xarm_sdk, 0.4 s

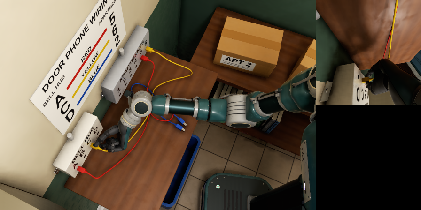R 669 -70 107, 86 50 -7, -28 36 -89, 0, tips 8 40 123, 17 60 126, 7 45 63, -10 43 56, -22 42 51. Base. Camera 413 198 1112, 6 -40 -91, -99 -13 -1
arm.set_servo_cartesian([668.7, -70.4, 107.2, -94.4, 26.5, -61.6])
arm.set_gripper_position(0)
arm.move_thumb(8.3, 39.6, 122.7)
arm.move_index(17.4, 60.0, 126.1)
arm.move_middle(6.7, 44.8, 62.7)
arm.move_ring(-10.0, 43.1, 55.8)
arm.move_little(-21.9, 42.1, 50.7)
base.move(0.0, 0.0, 0.0)

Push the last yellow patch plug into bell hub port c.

arm.set_servo_cartesian([666.2, -69.3, 108.0, -93.8, 26.2, -61.7])
arm.move_thumb(17.4, 61.7, 112.9)
arm.move_index(20.5, 31.4, 112.9)
arm.move_middle(6.7, 44.8, 62.6)
arm.move_ring(-10.2, 43.3, 55.7)
arm.move_little(-21.2, 41.3, 51.4)
base.move(0.3, 0.0, 0.0)
